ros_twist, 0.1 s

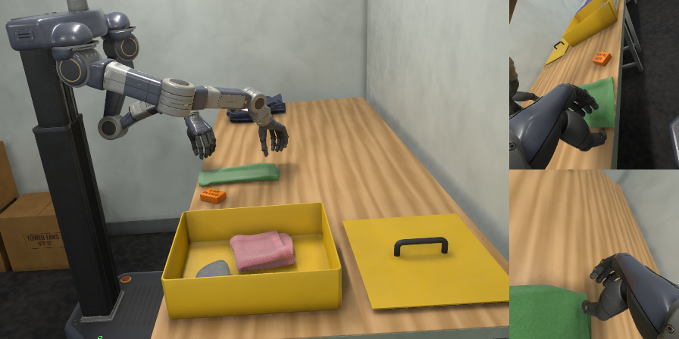R 603 21 70, -2 -3 -100, 53 85 -3, 42, tips 15 19 124, 21 75 125, 4 75 125, -13 75 122, -28 77 110. L 347 36 70, 3 -6 -100, -52 85 -7, 42, tips 15 -18 124, 21 -75 126, 4 -75 125, -13 -75 122, -27 -78 109. Base. Camera 609 -1552 639, -4 93 -38, 100 1 -8

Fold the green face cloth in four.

right_twist: {linear: {x: 0.000, y: -0.003, z: -0.030}, angular: {x: -0.09, y: 0.02, z: 0.08}}
right_gripper: {position: 0.042}
right_thumb: {thumb_x: 0.000, thumb_y: 0.000, thumb_z: 0.000}
right_index: {index_x: 0.000, index_y: 0.000, index_z: 0.000}
right_middle: {middle_x: 0.000, middle_y: 0.000, middle_z: 0.000}
right_ring: {ring_x: 0.000, ring_y: 0.000, ring_z: 0.000}
right_little: {little_x: 0.000, little_y: 0.000, little_z: 0.000}
left_twist: {linear: {x: 0.000, y: -0.003, z: -0.030}, angular: {x: 0.00, y: 0.00, z: -0.17}}
left_gripper: {position: 0.042}
left_thumb: {thumb_x: 0.000, thumb_y: 0.000, thumb_z: 0.000}
left_index: {index_x: 0.000, index_y: 0.000, index_z: 0.000}
left_middle: {middle_x: 0.000, middle_y: 0.000, middle_z: 0.000}
left_ring: {ring_x: 0.000, ring_y: 0.000, ring_z: 0.000}
left_little: {little_x: 0.000, little_y: 0.000, little_z: 0.000}
cmd_vel: {linear: {x: 0.000, y: 0.000}, angular: {z: 0.00}}
